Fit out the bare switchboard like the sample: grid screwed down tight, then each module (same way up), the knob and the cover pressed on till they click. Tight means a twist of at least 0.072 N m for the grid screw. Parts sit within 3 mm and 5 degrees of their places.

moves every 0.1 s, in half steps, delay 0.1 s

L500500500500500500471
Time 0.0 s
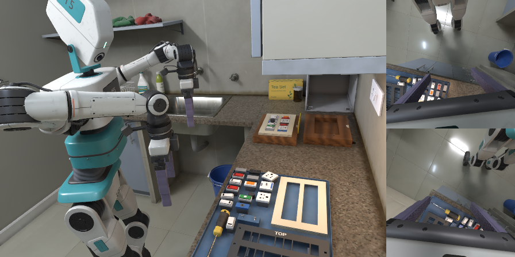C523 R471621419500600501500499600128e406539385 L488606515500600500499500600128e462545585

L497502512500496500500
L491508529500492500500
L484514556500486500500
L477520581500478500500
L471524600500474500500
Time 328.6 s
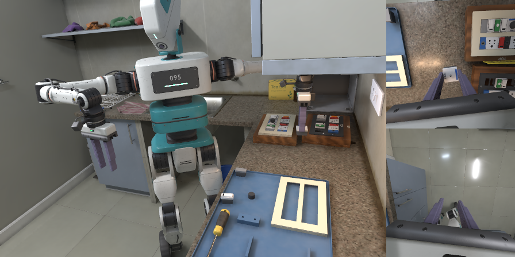C523 R409628469500600500412500548046e350562515 L610637537499600499520501598044e601579609

L584500601502426500500
L584500601502426500500e466496556
L584500601502428498500e471498544
L584500601502428498500
L584500599500426498500
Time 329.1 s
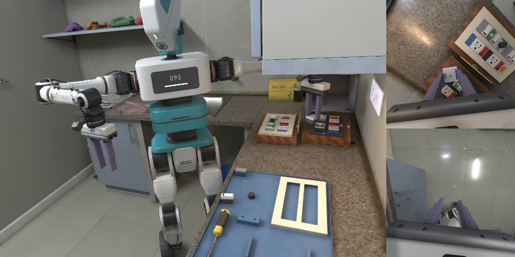C523 R409628469500600500412500548046e350562515 L633637566499600500450500587044e592582626

L584500599502426498500
L577504592502432498500
L556524564500454498500e498510500
L532542534502476498500
L514546513502490498500
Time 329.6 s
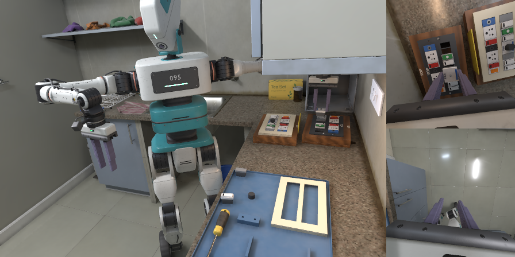C523 R409628469500600500412500548046e350562515 L651641589500600499411500545044e589582630

L504538502
L500522498
hold
hold
hold
hold
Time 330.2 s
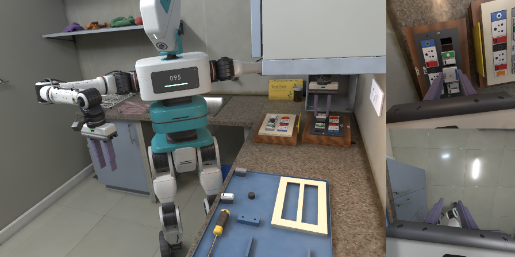C523 R409628469500600500412500548046e350562515 L652647590500600500410500543044e588584630

L500512498
L500526496500500502500
L500528496
L500522498
L500510500
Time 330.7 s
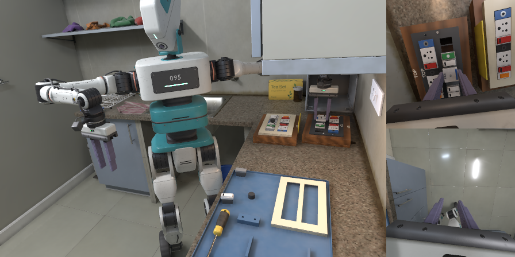C523 R409628469500600500412500548046e350562515 L652652589499600500410499543044e589585629

L500502500
hold
hold
L500510500
L500520500
L500524500
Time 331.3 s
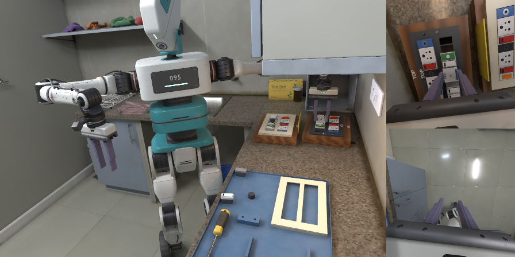C523 R409628469500600500412500548046e350562515 L652655589499600500410500543044e589585629

L500524500
L500528500
L500536500
L500536500
L500534500
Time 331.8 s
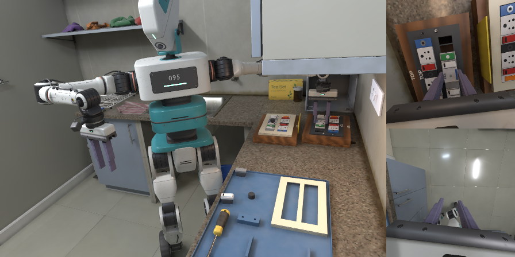C523 R408628469501600500412500548046e350562515 L652657589501600500410501543044e589586629

L500522500
L500508500
L500506500
hold
hold
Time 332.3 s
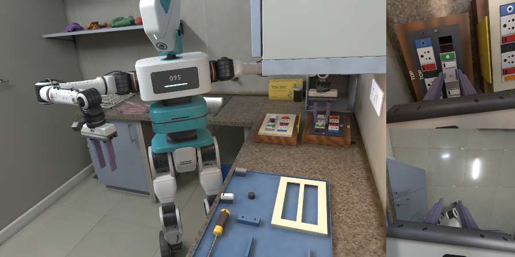C523 R409628469500600500412500548046e350562515 L652657589501600500410500543044e588586629

L500504498
L502502500500500500500
hold
hold
hold
L500500500
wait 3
L500500500500500500510
L500500500500500500505
hold
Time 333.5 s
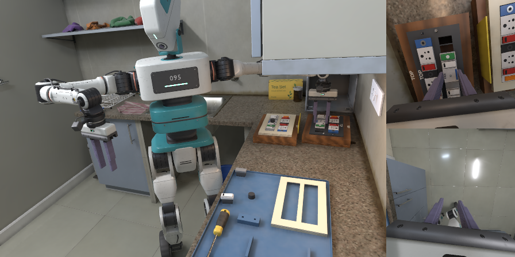C523 R409628469500600500412500548046e350562515 L652656589501600500410500543048e588586629

hold
hold
L500490500
L500472500498502502500
L495450495498504502500
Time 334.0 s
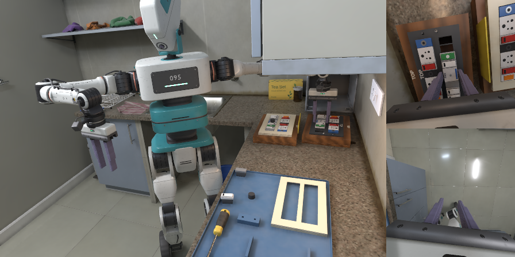C523 R409628469500600500412500548046e350562515 L652655589500600500410500543049e588585629

L489430489500506500505
L464440466500522500500
L432470435500540502500e495498507
L414492418502552500500e496508502
L407500412500556500500
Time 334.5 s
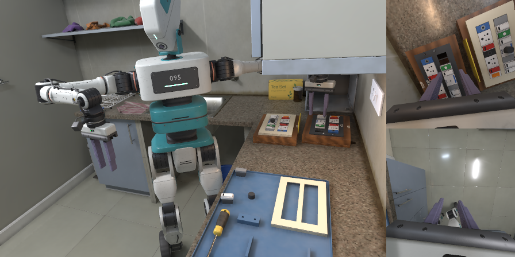C523 R409628469500600500412500548046e350562515 L641642579500600500422500562054e588582631

L405500410500556502500
L405502410500556502500
L405502410498556502500e525498469
L405502410498556502500e531500456
L405500409498558502500e538494443
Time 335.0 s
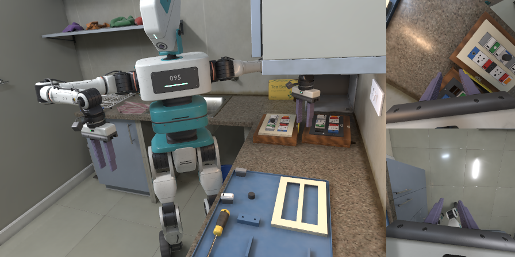C523 R409628469500600500412500548046e350562515 L615642554501600500465500594054e591582626

L405500409500558502500
L407502410500556502500
L407502412498556502500
L407500410498556502500
L407500410498556502500
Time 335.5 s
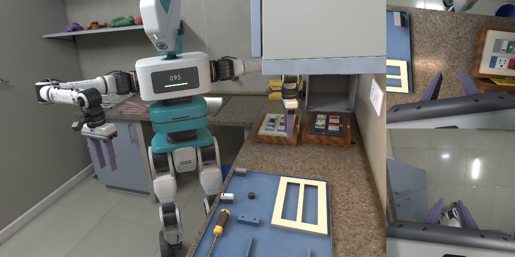C523 R409628469500600500412500548046e350562515 L590642529500600500520500598054e603576605

L407500410498556500500
L407500410498556500500
L407500410498554502500e490472366
L407500410500554502500e478470368
L409498410498556500500e465476371
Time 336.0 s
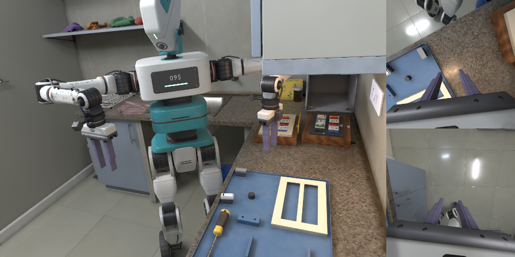C523 R409628469500600500412500548046e350562515 L564642504500600500568499574054e606569569

L409498410498556500500e454482379
L407500412498556502500e440488382
L407500410498556502500e433492393
L407500410498556500500
L407500410498556500500
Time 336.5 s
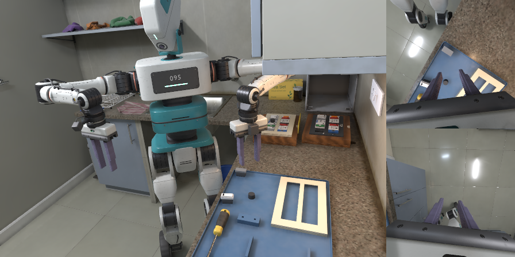C523 R409628469500600500412500548046e350562515 L538642479500600501596500528054e592564534

L411502412498554500500
L416504415498552500500
L436518437498540500500
L468540466496520500500e461520474
L492550485496506500500e487522491
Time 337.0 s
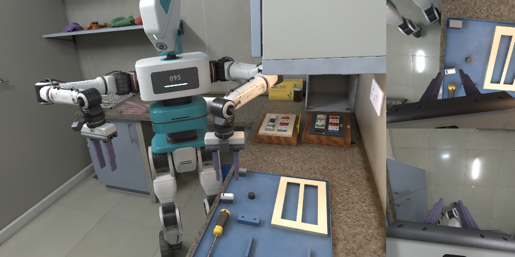C523 R409628469500600500412500548046e350562515 L515646458501600501598500482054e566568512

L502546496498502500500e498522498
L502530500e500514500
Le502500502
L502500500
hold
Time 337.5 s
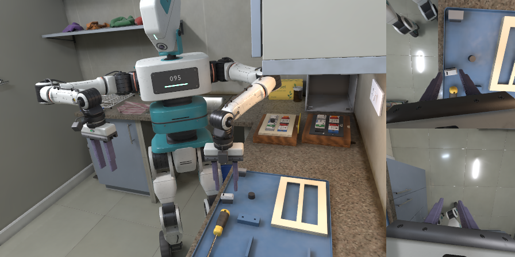C523 R409628469500600500412500548046e350562515 L515653457501600500598499481054e565571511

hold
hold
L500504500
L500516500500500502500
L500530500
L500534498
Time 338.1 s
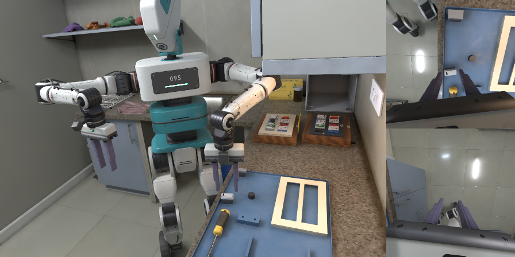C523 R409628469500600500412500548046e350562515 L516655457500600500598500481054e565572511

L500528500
L500518500
L500510500
hold
hold
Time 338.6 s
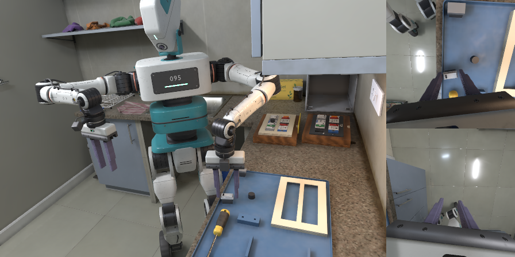C523 R409628469500600500412500548046e350562515 L516661457500600500598500481054e565575511

L500500500500500500460
L500500500500500500460
L500500500500500500460
L500500500500500500460
L500500500500500500490
L500500500500500500490
L500500500500500500490
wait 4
L500478500
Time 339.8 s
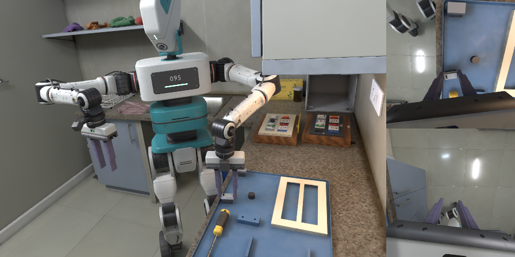C523 R409628469500600500412500548046e350562515 L516661457500600500598500481044e565575511

L500454500
L500428500
L504410504500498500500e511454507
L520412518502486500500e526448519
L543430537502472500500
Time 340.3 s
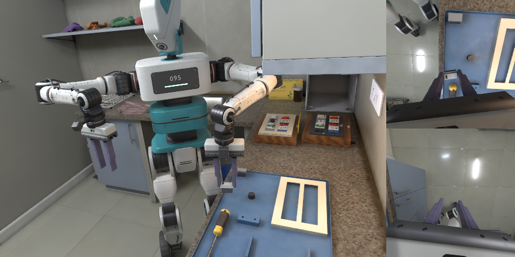C523 R409628469500600500412500548046e350562515 L516646457500600499598500482044e567568512

L570462560502456500500
L590488578502444500500
L599500587502438500500
L599502589502436500500e586498599
L599502587502436500500e575498604
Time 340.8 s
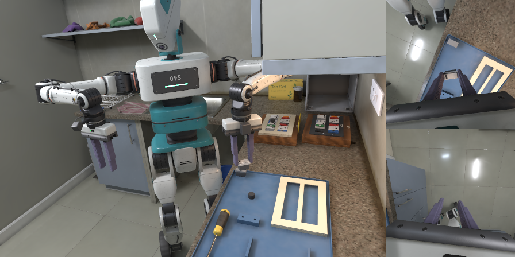C523 R409628469500600500412500548046e350562515 L536637475500600499597501526044e588562530

L599502587502436500500
L599502587502436500500
L601502587502436500500
L601500587502436500500
L599500587502436500500
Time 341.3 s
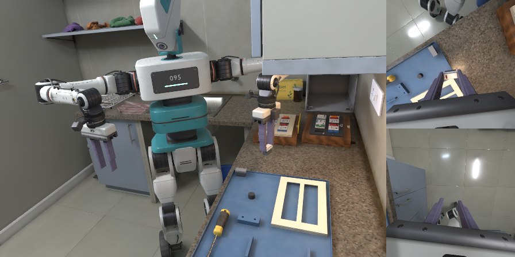C523 R409628469500600500412500548046e350562515 L563637499499600499564501577044e605566563

L599502585502436500500
L601502585502436500500
L601500587504436498500
L599500587504436498500e475536600
L599500585502436500500
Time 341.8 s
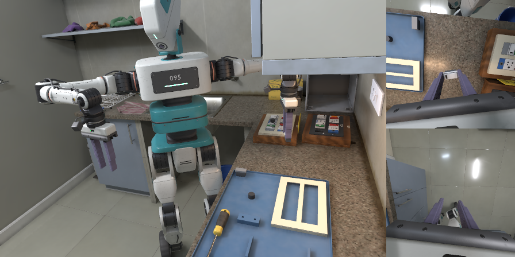C523 R409628469500600500412500548046e350562515 L590637524499600499507501600044e605574598

L601502585500436500500
L601502587502436498500
L601500587502438498500e468520556
L601498587502438498500e474518539
L599500585502436498500e478494537
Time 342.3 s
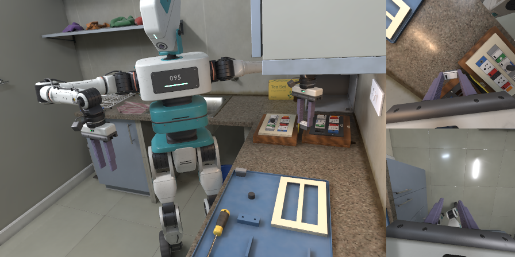C523 R409628469500600500412500548046e350562515 L618637548499600499447500585044e596582619

L598502583502438498500
L591504576502444498500
L564524551500460498500
L535544526500480498500
L515548510502492498500
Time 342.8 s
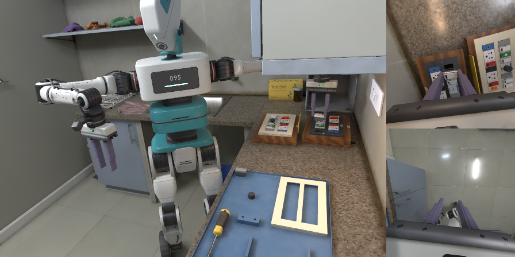C523 R409628469500600500412500548046e350562515 L641639569499600499411499546044e592581625

L504540502
L500522498
hold
hold
hold
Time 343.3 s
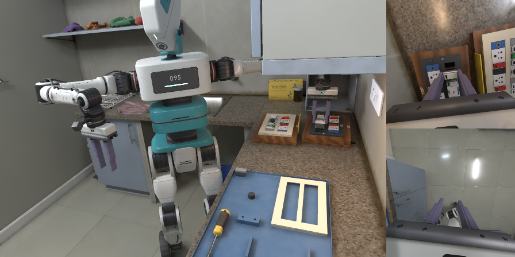C523 R409628469500600500412500548046e350562515 L643648570500600500410500543044e592582626

hold
L500512500
L502522498
L502524498
L500520500e498510500
hold
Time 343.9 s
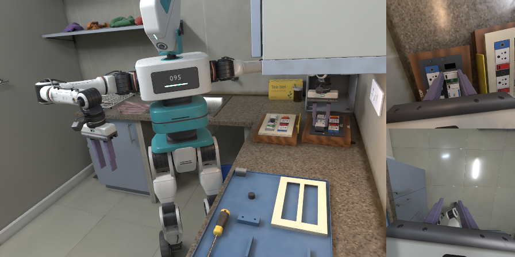C523 R409628469500600500412500548046e350562515 L643652570500600500410500543044e592582625

L500504500
hold
hold
L500512498
L500522498
L500528500
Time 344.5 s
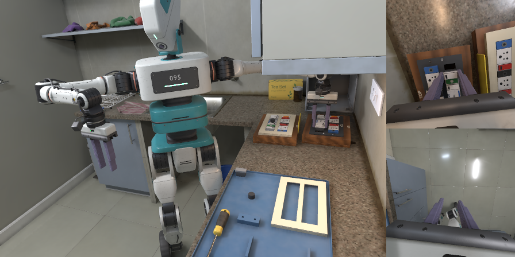C523 R409628469500600500412500548046e350562515 L643654570500600500410500543044e592583625

L500530500
L500534500
L500540500
L500532500
L500530500
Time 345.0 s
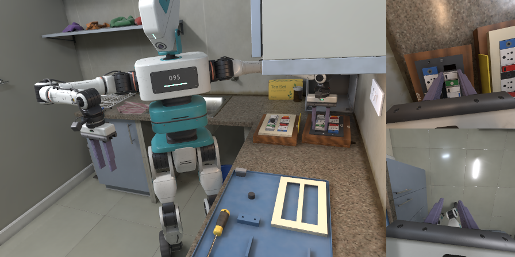C523 R409628469500600500412500548046e350562515 L643657570501600500410501543044e592583625

L500516500
L500504500
L500500500
hold
hold
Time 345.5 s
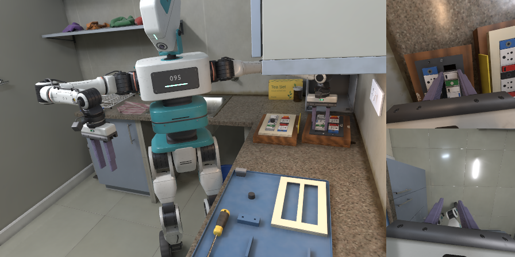C523 R409628469500600500412500548046e350562515 L643657570501600500410501543044e592583625

hold
L500500498498500502510
L500500498498500502505
hold
hold
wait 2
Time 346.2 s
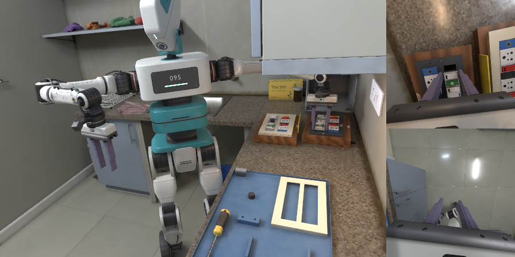C523 R409628469500600500412500548046e350562515 L643657570500600500410501543049e592583625

L498490502
L498472502
L496452498502504500500e500498500
L491434493502508500500e500498500
L471440479500524500505
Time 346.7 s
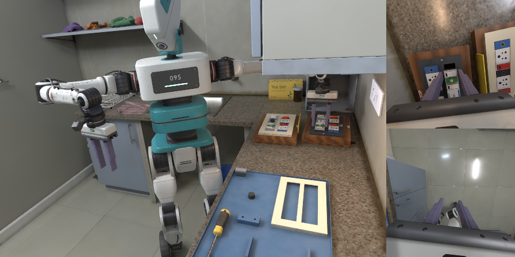C523 R409628469500600500412500548046e350562515 L643651570500600500410500544049e592582626

L443466458500548500500
L425488442500562500500
L416498437500568502500
L414502438500572502500e512500482
L414502440500572500500e515500476
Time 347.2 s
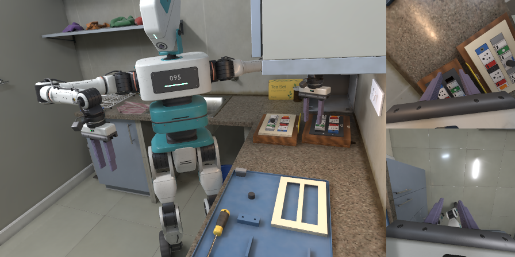C523 R409628469500600500412500548046e350562515 L627642558500600500439500579054e593580625

L416500437500570500500e521492469
L416500437500570502500e524492463
L416500437500570502500e527492453
L416500437500570502500e529488442
L414500438498570502500
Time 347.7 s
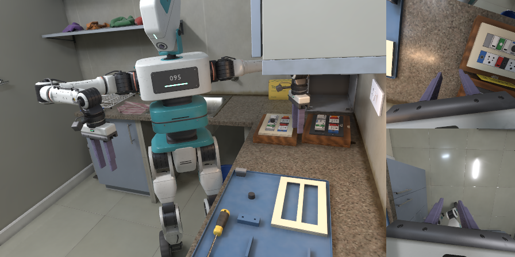C523 R409628469500600500412500548046e350562515 L603642541501600500504500600054e599579615

L414500438498570502500
L416500439500570500500
L414500440500570500500
L413500442500570502500
L411500444500570502500
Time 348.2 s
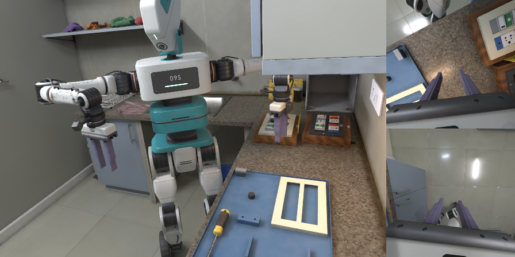C523 R409628469500600500412500548046e350562515 L580642523501600500567499574054e606573593

L411500446498570502500
L409500448498570502500e490474396
L408500450498570500500
L408498452498568500500
L408502454500568502500
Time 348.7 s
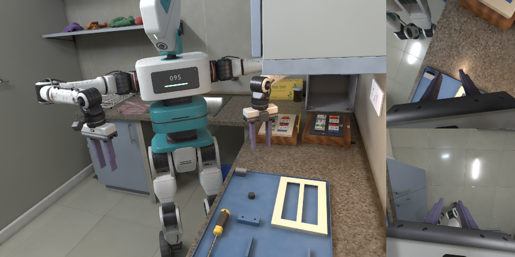C523 R409628469500600500412500548046e350562515 L554642508501600500599499515054e605567563

L412506456500566502500
L432520466500550500500
L461540480498528500500
L485548494498512502500
L498544498e497510494
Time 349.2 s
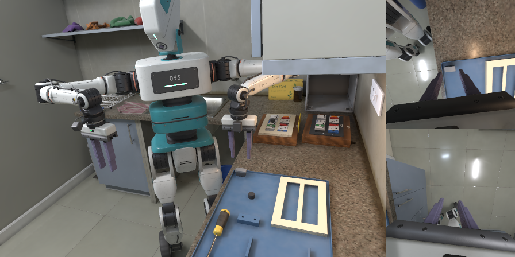C523 R409628469500600500412500548046e350562515 L534647498501600500593499464054e595567539

L502530500e500508500
L500512500e500502500
Le502502504
Re500500500
hold
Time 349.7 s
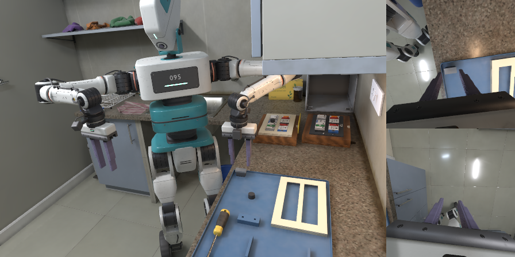C523 R409628469500600500412500548046e350562515 L534653498500600500593500463054e595569538

hold
hold
hold
L500516500
L500530500
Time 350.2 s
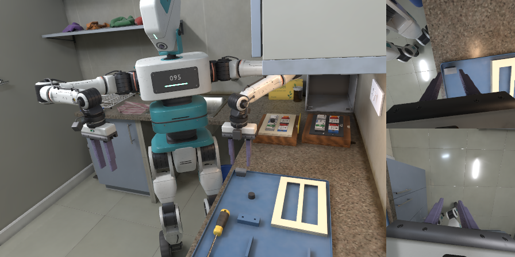C523 R409628469500600500412500548046e350562515 L534653498500600500593500463054e595568538

L500534498
L500528498
L502518500
L500510500
hold
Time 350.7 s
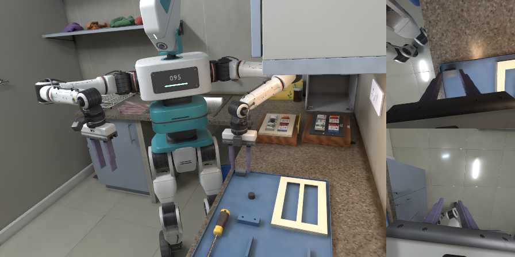C523 R409628469500600500412500548046e350562515 L534661498500600500593500463054e594572537

hold
L500500500500500500460
L500500500500500500460
L500500500500500500460
hold
L500500500500500500460
L500500500500500500490
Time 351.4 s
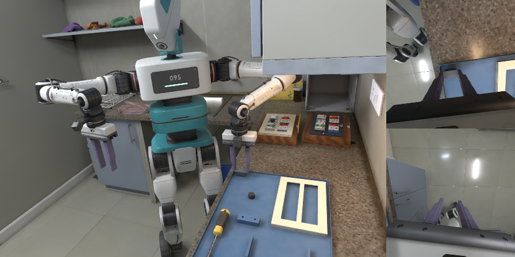C523 R409628469500600500412500548046e350562515 L534661498500600500593500463044e594572537

L500500500500500500490
L500500500500500500490
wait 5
L500480500
L500454500
L500428500
L504412504
L522414516
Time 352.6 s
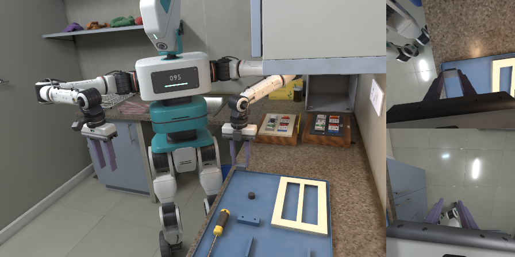C523 R409628469500600500412500548046e350562515 L534652497500600500593500463044e595568539

L548430529
L578460547500502500500
L602488563
L611500570502502498500
L611502570502502498500
